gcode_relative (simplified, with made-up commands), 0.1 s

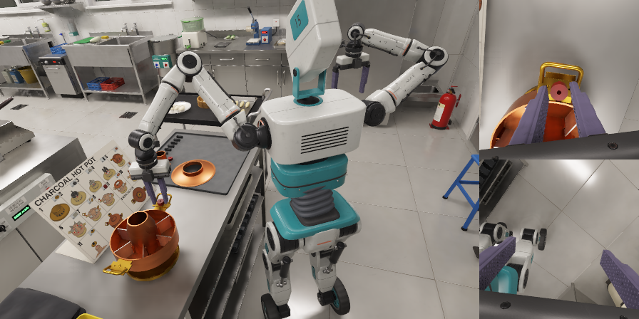R 299 -309 329, 0 0 -100, 0 -100 0, 128. L 54 584 156, 0 0 -100, -21 -98 0, 32. Base. Camera -797 431 859, 81 -15 -57, -24 -97 -8

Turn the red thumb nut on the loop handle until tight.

T2 G91 G1 X0.0 Y0.0 Z0.0 A0.0 B0.0 C0.0 S35.2
